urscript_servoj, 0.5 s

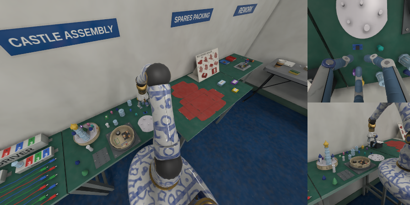R joints 25 36 10 97 -8 48 -58, 526 -149 86, 0 0 -100, 69 73 0, 30, tips 0 -23 147, 20 12 146, -19 11 146. Torso joints 515. Base. Camera 5 106 739, 56 -39 -73, -57 -82 0
servoj([0.4418, 0.6264, 0.1760, 1.6890, -0.1334, 0.8354, -1.0208])
rq_move(202)
set_thumb([0.000, -0.023, 0.147])
set_index([0.020, 0.012, 0.146])
set_middle([-0.019, 0.011, 0.146])
set_torso([0.515])
set_base([0.000, 0.000, 0.0000])

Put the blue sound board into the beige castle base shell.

servoj([0.4444, 0.6324, 0.1701, 1.7062, -0.1323, 0.8122, -1.0116])
rq_move(201)
set_middle([-0.020, 0.011, 0.147])
set_base([0.000, 0.000, 0.0001])
